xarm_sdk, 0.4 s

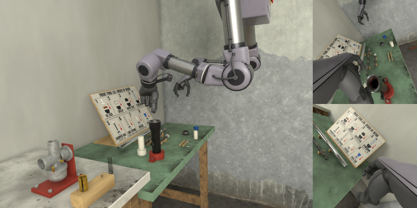R 428 -367 201, 1 -2 -100, 95 31 0, 46, tips 15 16 124, 23 77 125, 5 77 125, -11 40 66, -27 38 60. L 342 180 207, -1 5 -100, -51 86 4, 30, tips 16 -15 109, 24 -78 110, 5 -43 74, -11 -40 66, -27 -37 59. Base. Camera -131 1010 415, 48 -86 -18, -88 -47 -6
right.set_servo_cartesian([428.2, -366.7, 201.3, 180.0, 1.3, 108.0])
right.set_gripper_position(406)
right.move_thumb(15.4, 16.4, 124.1)
right.move_index(23.2, 77.4, 125.5)
right.move_middle(5.0, 77.1, 124.9)
right.move_ring(-11.3, 39.8, 66.3)
right.move_little(-27.0, 37.6, 60.0)
left.set_servo_cartesian([341.9, 179.8, 206.7, 177.5, 1.0, -149.3])
left.set_gripper_position(267)
left.move_thumb(15.6, -15.5, 108.6)
left.move_index(23.7, -77.8, 109.9)
left.move_middle(5.0, -43.5, 73.9)
left.move_ring(-11.3, -40.3, 65.8)
left.move_little(-27.0, -37.3, 59.3)
base.move(0.0, 0.0, 0.0)

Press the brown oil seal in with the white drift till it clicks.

right.set_servo_cartesian([464.0, -290.6, 162.1, 179.7, -0.6, 122.2])
right.set_gripper_position(410)
right.move_thumb(15.4, 16.2, 124.1)
right.move_index(23.4, 77.5, 125.5)
right.move_middle(5.0, 77.2, 124.9)
right.move_ring(-11.3, 39.8, 66.4)
right.move_little(-27.0, 38.4, 59.5)
left.set_servo_cartesian([342.0, 179.2, 206.4, 177.6, 0.9, -149.4])
left.set_gripper_position(269)
left.move_thumb(15.5, -15.5, 108.6)
left.move_index(24.0, -77.6, 110.1)
left.move_middle(5.0, -43.5, 73.7)
left.move_ring(-11.5, -40.1, 65.3)
left.move_little(-27.2, -37.3, 59.4)
base.move(-0.2, -0.1, 0.0)
